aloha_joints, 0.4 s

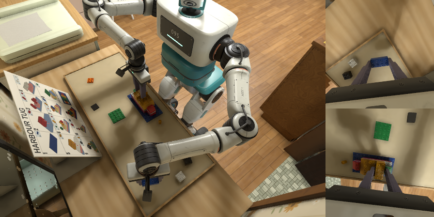R joints 100 15 -94 110 -81 85 -82, 349 -3 83, 0 0 -100, -8 -100 0, 41. L joints 86 46 -79 70 -96 97 -96, 562 351 75, 0 1 -100, 87 -49 0, 63. Torso joints 265. Base. Camera 638 489 816, -36 -40 -84, -77 64 2
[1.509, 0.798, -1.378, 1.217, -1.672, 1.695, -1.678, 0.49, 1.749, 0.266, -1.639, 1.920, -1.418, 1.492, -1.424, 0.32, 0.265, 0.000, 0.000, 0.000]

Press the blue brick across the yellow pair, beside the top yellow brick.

[1.525, 0.812, -1.384, 1.559, -1.598, 1.729, -1.229, 0.41, 1.796, 0.350, -1.598, 1.925, -1.359, 1.543, -1.445, 0.32, 0.265, 0.000, 0.000, 0.000]
